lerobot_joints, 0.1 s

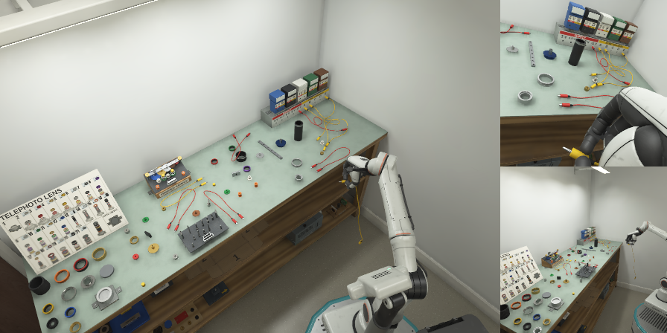R joints 16 -12 87 -11 81 -21, 548 -50 954, 5 22 -97, 97 -23 0, 0, tips 25 54 154, 26 80 156, 10 64 89, -15 61 79, -31 59 72. Torso joints 113. Base. Camera -311 553 2110, 68 -13 -72, -26 -96 -7
{"j1.pos": 15.6, "j2.pos": -11.8, "j3.pos": 86.6, "j4.pos": -10.5, "j5.pos": 80.6, "j6.pos": -21.5, "grip.pos": 0, "thumb_x.pos": 24.9, "thumb_y.pos": 54.5, "thumb_z.pos": 153.9, "index_x.pos": 26.0, "index_y.pos": 79.6, "index_z.pos": 155.9, "middle_x.pos": 9.5, "middle_y.pos": 64.2, "middle_z.pos": 88.8, "ring_x.pos": -14.6, "ring_y.pos": 61.1, "ring_z.pos": 79.3, "little_x.pos": -31.3, "little_y.pos": 59.4, "little_z.pos": 72.3, "t1.pos": 113.4, "forward.pos": 0.0, "left.pos": 0.0, "turn_left.pos": 0.0}

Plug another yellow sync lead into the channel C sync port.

{"j1.pos": 13.7, "j2.pos": -9.1, "j3.pos": 78.7, "j4.pos": -16.6, "j5.pos": 85.9, "j6.pos": -16.6, "grip.pos": 0, "thumb_x.pos": 25.9, "thumb_y.pos": 64.3, "thumb_z.pos": 149.1, "index_x.pos": 27.9, "index_y.pos": 69.7, "index_z.pos": 150.0, "middle_x.pos": 9.6, "middle_y.pos": 64.3, "middle_z.pos": 88.8, "ring_x.pos": -14.2, "ring_y.pos": 61.0, "ring_z.pos": 79.5, "little_x.pos": -30.3, "little_y.pos": 58.8, "little_z.pos": 72.8, "t1.pos": 113.4, "forward.pos": 0.1, "left.pos": -0.1, "turn_left.pos": 0.0}
